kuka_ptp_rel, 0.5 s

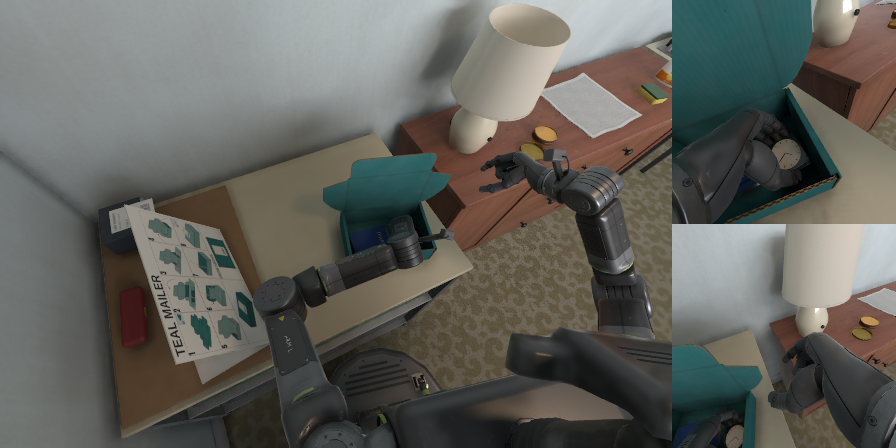R joints 42 49 -10 123 52 -87 77, 507 -258 1040, 30 57 -76, 88 -47 -1, 34, tips 15 13 124, 15 80 126, 6 44 74, -10 40 66, -22 39 59. L joints 63 14 -79 100 25 -72 89, 477 -106 825, 0 -38 -93, -100 5 -2, 54, tips 15 -10 125, 21 -80 125, 5 -78 125, -13 -76 122, -27 -75 109. Torso joints 254. Base. Camera 121 223 1629, 48 -13 -87, -20 -98 4

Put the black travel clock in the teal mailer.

L: GRIP(70.5)
L: SET_thumb({thumb_x -0.2, thumb_y 13.2, thumb_z 0.1})
L: SET_index({index_x -0.1, index_y -12.5, index_z 0.2})
L: SET_middle({middle_x -0.1, middle_y -12.4, middle_z 0.2})
L: SET_ring({ring_x -0.1, ring_y -14.4, ring_z 0.1})
L: SET_little({little_x 0.1, little_y -15.9, little_z -1.0})
